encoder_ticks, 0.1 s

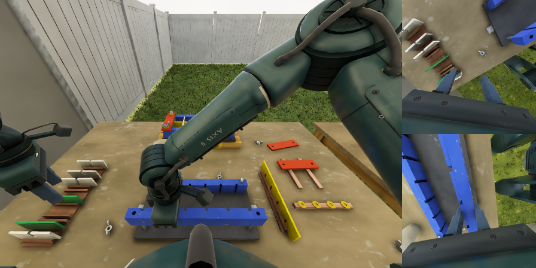R joints 121 -8 -116 112 -68 54 16, 271 71 134, 1 -2 -100, -100 1 -1, 26. L joints 115 93 -103 131 -82 101 -8, 298 369 216, 0 0 -100, -73 -68 0, 57. Torso joints 457. Base. Head 0 38. Camera 116 0 534, 79 0 -62, 0 -100 0
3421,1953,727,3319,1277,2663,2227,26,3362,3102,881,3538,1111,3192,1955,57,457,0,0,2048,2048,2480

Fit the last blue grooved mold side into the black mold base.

3407,1942,721,3299,1285,2673,2219,1,3362,3103,881,3538,1110,3192,1955,57,457,0,0,2048,2048,2480
